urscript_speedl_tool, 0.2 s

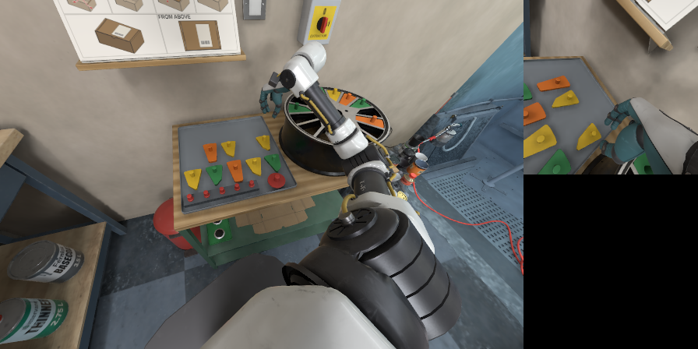R 52 372 575, 1 100 0, -66 1 75, 27, tips 15 26 124, 24 67 125, 6 68 125, -9 40 66, -21 39 60. Base. Head -40 49. Camera 1371, 4 80 60, 100 -5 0

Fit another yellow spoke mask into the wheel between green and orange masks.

speedl(in_tool([0.181, -0.046, 0.175, -0.03, 0.01, -0.16]), a=5)
rq_move(183)
set_thumb([0.000, 0.000, 0.000])
set_index([0.000, 0.000, 0.000])
set_middle([0.000, 0.000, 0.000])
set_ring([0.000, 0.000, 0.000])
set_little([0.000, 0.000, 0.000])
set_base([0.000, 0.000, 0.00])
set_head([0.00, 0.00])
